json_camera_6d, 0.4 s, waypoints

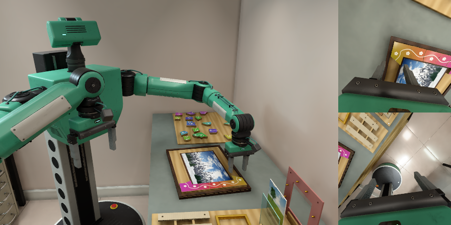R -209 119 687, 1 94 34, -60 28 -75, 110. L 288 236 1010, 1 94 35, -98 9 -20, 51. Base. Camera 638, -1 -94 -35
{"right": {"position": [-0.209, 0.119, 0.687], "rotation": [0.801, 0.197, -0.566, -0.599, 0.278, -0.751], "gripper": 0.110}, "left": {"position": [0.288, 0.236, 1.010], "rotation": [0.214, 0.337, -0.917, -0.977, 0.086, -0.197], "gripper": 0.051}, "base": [0.000, 0.000, 0.000]}

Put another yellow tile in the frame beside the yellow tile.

{"right": {"position": [-0.209, 0.119, 0.687], "rotation": [0.801, 0.197, -0.566, -0.599, 0.278, -0.751], "gripper": 0.110}, "left": {"position": [0.298, 0.204, 1.060], "rotation": [0.633, 0.263, -0.728, -0.774, 0.228, -0.590], "gripper": 0.051}, "base": [0.000, 0.000, 0.000]}
